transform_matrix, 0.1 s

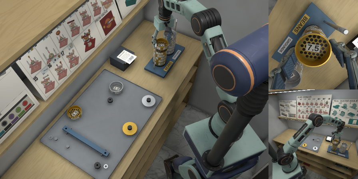R 653 11 191, 0 0 -100, -2 100 0, 79. Base. Camera -323 571 1252, 55 -22 -81, -37 -93 0
matrix: -1.000 -0.015 0.000 0.653 -0.015 1.000 0.004 0.011 0.000 0.004 -1.000 0.191; gripper: 0.079
base: 0.000 0.000 0.000

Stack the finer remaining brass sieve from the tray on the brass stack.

matrix: -1.000 -0.015 0.000 0.655 -0.015 1.000 0.004 0.012 0.000 0.004 -1.000 0.178; gripper: 0.071
